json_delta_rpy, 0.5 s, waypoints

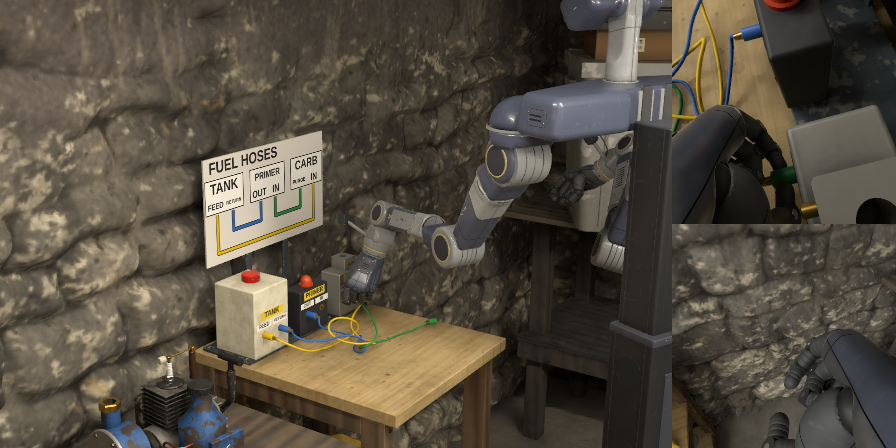R 466 -271 261, 16 59 -79, 97 -26 -1, 13, tips 18 27 106, 18 67 108, 6 44 74, -10 40 66, -21 39 59. L 628 250 49, 46 -13 -88, 50 -78 37, 1, tips 16 -35 106, 18 -57 108, 6 -45 63, -10 -43 56, -22 -42 51. Base. Camera -1306 1458 907, 82 -49 -28, -52 -86 0

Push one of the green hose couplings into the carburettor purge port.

{"right": {"position": {"x": -0.2, "y": -0.8, "z": -0.1}, "index": {"index_x": 0.0, "index_y": -0.1, "index_z": 0.0}, "middle": {"middle_x": 0.0, "middle_y": 0.1, "middle_z": -0.6}, "ring": {"ring_x": 0.0, "ring_y": 0.0, "ring_z": 0.4}, "little": {"little_x": 0.3, "little_y": 0.0, "little_z": 0.1}}, "left": {"position": {"x": 1.2, "y": -0.1, "z": 1.1}, "rotation": {"roll": 0.2, "pitch": 0.0, "yaw": -0.2}, "grip": 0.15, "thumb": {"thumb_x": 1.1, "thumb_y": 8.8, "thumb_z": 0.7}, "index": {"index_x": -1.8, "index_y": -10.8, "index_z": -0.1}, "middle": {"middle_x": 0.0, "middle_y": 0.5, "middle_z": 10.6}, "ring": {"ring_x": 0.1, "ring_y": 1.7, "ring_z": 5.9}, "little": {"little_x": 1.2, "little_y": 2.6, "little_z": 7.5}}, "base": {"forward": -0.4, "left": -0.2, "turn_left": 0.0}}
